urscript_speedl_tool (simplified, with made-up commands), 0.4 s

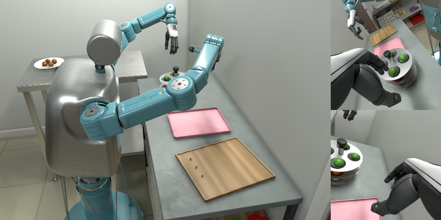R 179 561 1178, -19 98 9, 43 0 90, 37, tips 15 11 125, 15 82 125, 6 43 74. L 12 556 1502, -19 98 -8, -40 0 91, 60, tips 15 -10 124, 21 -84 126, 4 -85 125. Base. Camera 793, -1 54 84, 100 2 0

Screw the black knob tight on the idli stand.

halt
